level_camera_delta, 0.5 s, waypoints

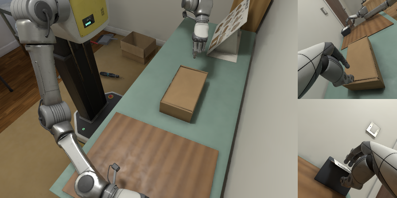R 33 639 77, 72 62 -33, 56 -79 -25, 40, tips 14 23 134, 25 79 135, 6 79 135, -11 80 132. L 236 553 772, -2 98 -17, 10 17 98, 11, tips 15 -32 135, 17 -70 135, 7 -48 80, -11 -44 72. Base. Camera 1525, 0 76 65, 100 0 0

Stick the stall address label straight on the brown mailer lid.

R505500498500500500498t500501500i500498500m500498500r500497500 L500500500500500500501t500500500i499499500m500500500r500500500 B500500500
